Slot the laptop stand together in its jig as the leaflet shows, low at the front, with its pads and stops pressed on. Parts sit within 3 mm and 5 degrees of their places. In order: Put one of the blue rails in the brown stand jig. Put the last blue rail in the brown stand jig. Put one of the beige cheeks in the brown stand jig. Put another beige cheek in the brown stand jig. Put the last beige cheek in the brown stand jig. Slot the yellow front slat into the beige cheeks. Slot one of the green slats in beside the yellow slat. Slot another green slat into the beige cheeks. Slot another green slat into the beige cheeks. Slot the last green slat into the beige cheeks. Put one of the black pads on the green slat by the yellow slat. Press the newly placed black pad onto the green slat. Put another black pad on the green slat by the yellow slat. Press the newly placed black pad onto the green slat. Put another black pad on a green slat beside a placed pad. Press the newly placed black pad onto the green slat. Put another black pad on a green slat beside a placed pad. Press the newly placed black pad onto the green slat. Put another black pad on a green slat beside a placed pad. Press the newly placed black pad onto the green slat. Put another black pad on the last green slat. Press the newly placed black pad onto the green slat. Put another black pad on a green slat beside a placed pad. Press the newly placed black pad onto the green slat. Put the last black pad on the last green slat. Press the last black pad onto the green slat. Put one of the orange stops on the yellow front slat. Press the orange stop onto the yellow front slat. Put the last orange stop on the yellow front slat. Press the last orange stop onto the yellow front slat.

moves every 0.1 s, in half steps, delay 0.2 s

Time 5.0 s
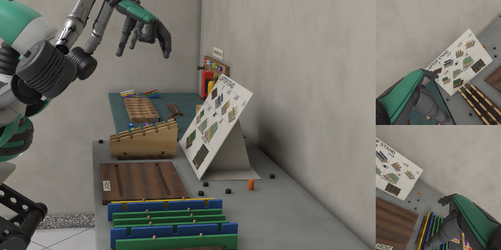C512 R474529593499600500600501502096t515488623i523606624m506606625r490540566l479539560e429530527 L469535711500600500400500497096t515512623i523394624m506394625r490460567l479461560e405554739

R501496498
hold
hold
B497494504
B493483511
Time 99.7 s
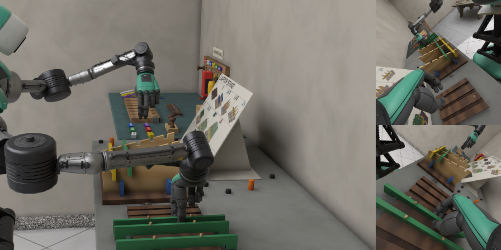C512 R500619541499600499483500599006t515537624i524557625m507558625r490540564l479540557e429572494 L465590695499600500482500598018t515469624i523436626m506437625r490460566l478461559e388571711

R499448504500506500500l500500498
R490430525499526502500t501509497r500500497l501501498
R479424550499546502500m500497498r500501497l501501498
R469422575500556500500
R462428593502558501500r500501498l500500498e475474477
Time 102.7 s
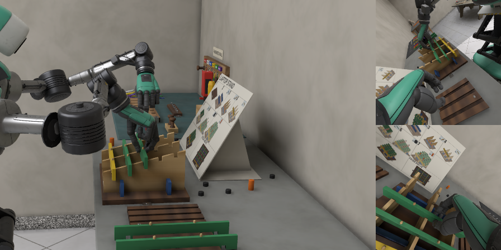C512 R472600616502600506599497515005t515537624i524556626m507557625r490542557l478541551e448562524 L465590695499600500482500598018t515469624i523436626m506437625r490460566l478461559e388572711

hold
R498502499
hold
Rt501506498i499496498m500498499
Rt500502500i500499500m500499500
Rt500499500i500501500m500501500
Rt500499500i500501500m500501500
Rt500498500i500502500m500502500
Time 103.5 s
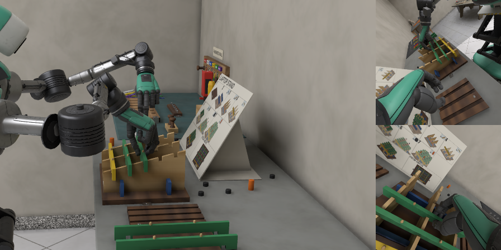C512 R472601616502600507599497515007t515536625i524557626m507558625r490542557l478541551e448563523 L465590695499600500482500598018t515469624i523436626m506437625r490460566l478461559e388572711

Rt500497500i500502500m500502500
R500498500t500497500i500503500m500503500
Ri500503500m500501500r500500502l500499502
Rm500501500r500500504l500499503
Rr500499503
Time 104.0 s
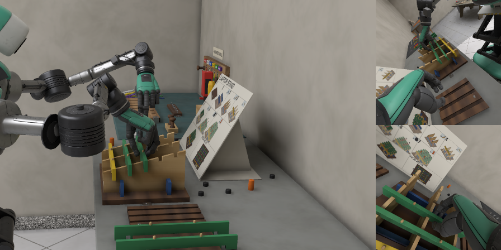C512 R472601616502600507599497515014t515532625i524561626m507561625r490542557l478541552e448563523 L465590695499600500482500598018t515469624i523436626m506437625r490460566l478461559e388572711

R500494500t500498500i500502499m500502500r500497504l501499505
R499474502500496500500r500498504
R498452499500492500500l500499504e497476495
R504446485500482500500e489476473
R513452466500470500500r500500502
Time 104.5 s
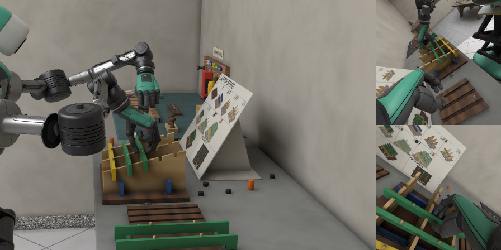C512 R472596616502600506598497518018t515530625i524563625m507563625r490539564l479539558e447561523 L465590695499600500482500598018t515469624i523436626m506437625r490460566l478461559e388572711

R523470438499460502500
R531484416499454502500r500501501
R535496399499448502500
R538504389498444499500
R541510378498442499500
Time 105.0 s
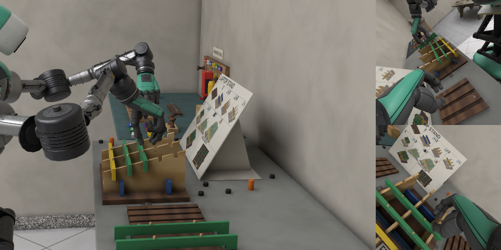C512 R478590600499600505586498551018t515530625i524563625m507563625r490540566l478539559e438561503 L465590695499600500482500598018t515469624i523436626m506437625r490460566l478461559e388571711

R544516372496442499500
R545520371496442499500
R547522372497440497500
R547526372498440499500e480500483
R544528375498440499500
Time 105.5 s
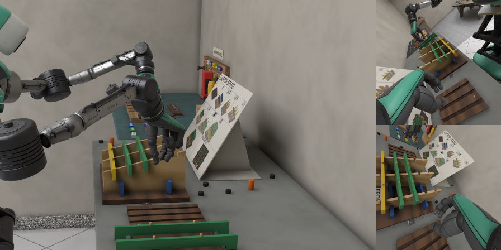C512 R489594567497600502550499586018t515530625i524563625m507563625r490540566l478539559e422564487 L465590695499600500482500598018t515469624i523436626m506437625r490460566l478461559e388571711

R540530380497442497500
R537530390497442497500
R530536405497448497500
R526542425497454497500
R516552456498464499500
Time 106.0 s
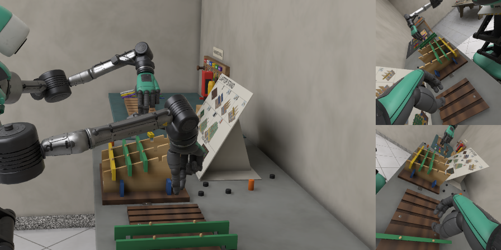C512 R499602538498600500503500600018t515530625i524563625m507563625r490540566l478539559e425566489 L465590695499600500482500598018t515469624i523436626m506437625r490460566l478461559e388572711

R507552482497474500500
R500536497497486500500
R497512500498494499500
R499500502
hold
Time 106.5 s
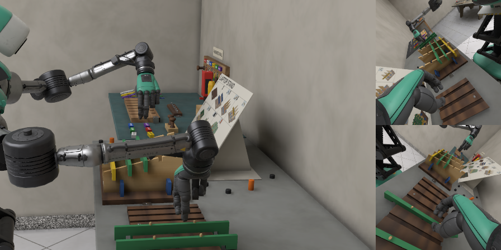C512 R502612532498600499484500599018t515530625i524563625m507563625r490540566l478539559e429569493 L465590695499600500482500598018t515469624i523436626m506437625r490460566l478461559e388572711

R500502500
R500510500
R500520500
R502530501
R500532500t500503500i500498500m500497500
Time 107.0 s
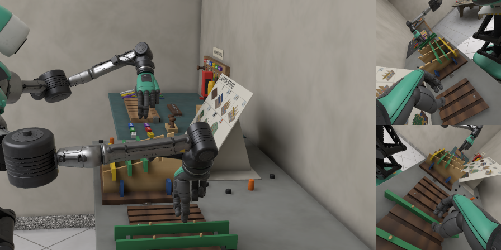C512 R501614532499600499483500599018t515530625i524563625m507563625r490540566l478539559e429569493 L465590695499600500482500598018t515469624i523436626m506437625r490460566l478461559e388572711

R500524500t500506500i500496500m500495500
R500514500
Rt500505500i500496500m499495500
Rt500505500i500496500m499495500
Rt500500499i500496500m499500500
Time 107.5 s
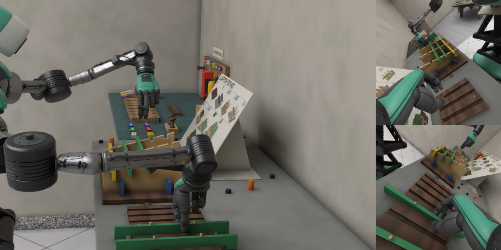C512 R502619532499600499483500599008t515536625i524559625m507558625r490540566l478539559e429571493 L465590695499600500482500598018t515469624i523436626m506437625r490460566l478461559e388572711

R498500499t500500499i500495500
Rt501505499i499499500m500497499
Rt501511498i499498499m500495499r500500499l501500499
Rt501512497m500494498r500500497l501501497
R500496500i499496498
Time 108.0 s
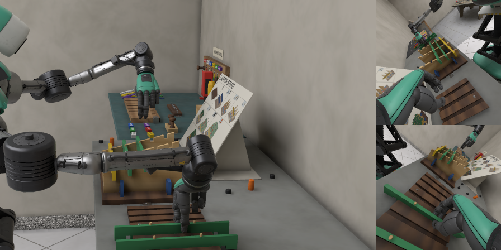C512 R502619532499600499483500599006t515537625i524557626m506557626r490540565l479539559e429571493 L465590695499600500482500598018t515469624i523436626m506437625r490460566l478461559e388572711

R499474502t501509497r500500497
R498446509500506500500r500500497l500500498e498478496
R492426532500524500500l500500498
R484420562499544502500r500500497l500500498
R477424590499556502500
